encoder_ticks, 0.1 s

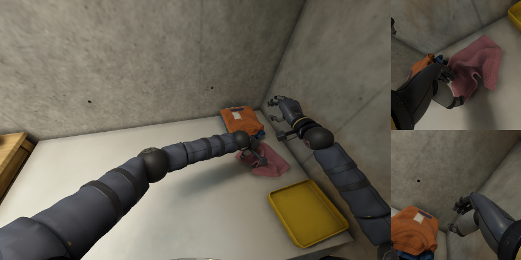R joints 8 46 -8 110 25 -27 23, 616 -324 237, 69 11 -72, 71 11 70, 34, tips 15 23 124, 21 71 126, 4 71 125, -12 72 122, -28 74 110. L joints 57 -15 -84 53 38 -46 23, 523 -250 43, 6 1 -100, -61 79 -3, 51, tips 15 -14 124, 21 -80 125, 4 -80 125, -13 -81 122, -28 -83 110. Torso joints 739. Base. Head 0 49. Camera 128 0 668, 66 0 -75, 0 -100 0
2139,2572,1962,3295,2333,1741,2311,34,15,23,124,21,71,126,4,71,125,-12,72,122,-28,74,110,2693,1875,1093,2649,2479,1521,2313,51,15,-14,124,21,-80,125,4,-80,125,-13,-81,122,-28,-83,110,739,0,0,2048,2048,2602

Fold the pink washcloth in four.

2139,2571,1962,3295,2333,1741,2311,34,15,22,124,21,71,126,4,71,125,-12,73,122,-28,74,110,2699,1877,1087,2639,2527,1543,2226,52,15,-14,124,21,-80,125,4,-81,125,-13,-81,122,-28,-83,110,739,0,0,2048,2048,2602
